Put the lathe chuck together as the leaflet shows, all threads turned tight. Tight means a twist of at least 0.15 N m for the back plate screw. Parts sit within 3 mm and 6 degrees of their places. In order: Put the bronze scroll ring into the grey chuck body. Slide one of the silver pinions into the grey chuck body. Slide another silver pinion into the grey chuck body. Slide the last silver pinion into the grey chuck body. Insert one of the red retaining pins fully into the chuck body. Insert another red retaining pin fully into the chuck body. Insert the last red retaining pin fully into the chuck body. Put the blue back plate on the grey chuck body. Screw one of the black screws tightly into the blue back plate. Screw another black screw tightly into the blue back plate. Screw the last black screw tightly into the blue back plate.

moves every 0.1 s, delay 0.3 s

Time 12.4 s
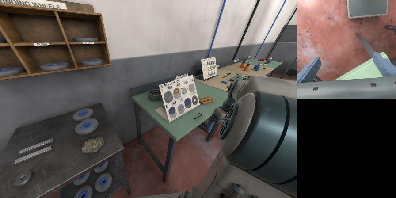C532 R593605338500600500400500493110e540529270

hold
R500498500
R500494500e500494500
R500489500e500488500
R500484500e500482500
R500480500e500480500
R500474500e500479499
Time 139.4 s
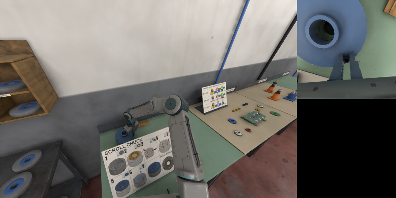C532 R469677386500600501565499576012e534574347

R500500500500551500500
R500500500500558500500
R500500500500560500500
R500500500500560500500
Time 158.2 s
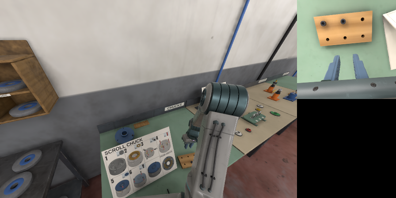C532 R575675352500600501405500470026e557542309

R503516486499490500500
R502514495
R500509498
hold
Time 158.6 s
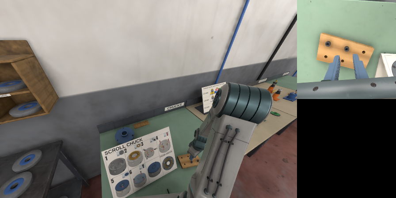C532 R578680340500600501417500444026e562541306

R500500500
hold
hold
hold
R500504500
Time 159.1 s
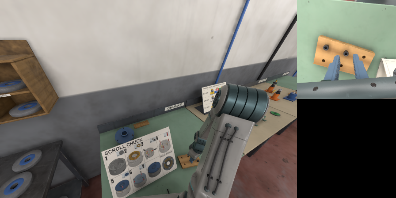C532 R578682340500600500417500444026e563543308

R500508500
R501514500
R501518500
R500516500
R500511501
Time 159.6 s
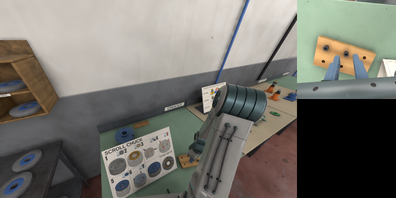C532 R578684340500600500417500444026e565545311

R500505500
hold
hold
R500500500500500500474
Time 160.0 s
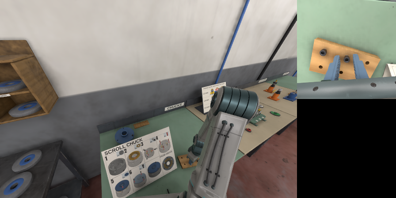C532 R578690340500600500417500444026e567548315

hold
hold
hold
hold
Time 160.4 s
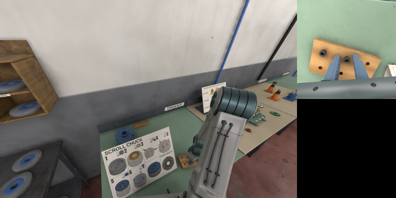C532 R578690340500600500417500444016e567548315

hold
R500494500
R500486500
R499473502500499500500
R497465505500496500500
R493467514500491500500
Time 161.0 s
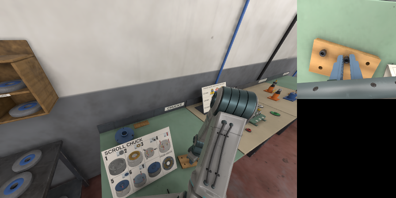C532 R578689340500600500417500444012e566546313

R488475524500485500500
R482485538500476500500
R477492548500469500500
R474495554500465500500
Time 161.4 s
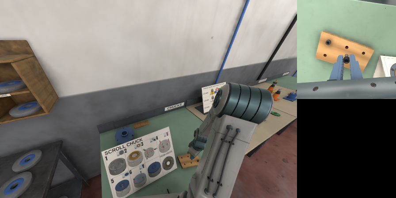C532 R577677343500600500421501439012e561540305

R473495556500464500500e498514525
R471495555500463500500e498516526
R468494553501461500500e499517526
R461494548501459501500e498515524
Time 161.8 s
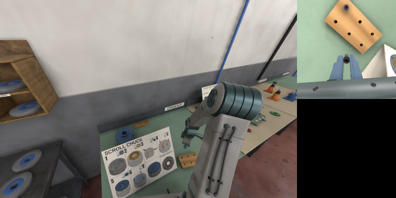C532 R568672361500600500452500412012e559543310

R454494539500457501500
R446494526500456500500
R441493514501457500500
R438493502501459500500
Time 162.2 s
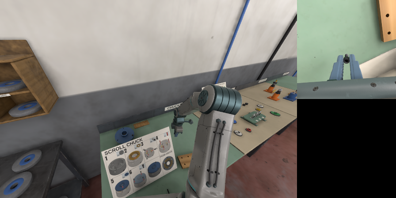C532 R554669383500600500507500400012e558549321

R438494495500461500500
R438495490500463500500
R438495489500464501500
R439495488500464501500
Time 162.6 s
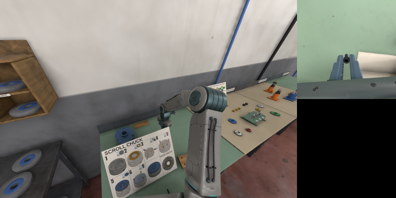C532 R526666390501600501570500429012e551553327

R439495489500464500500
R438494489500463500500
R438494489500463500500
R439495489500464501500
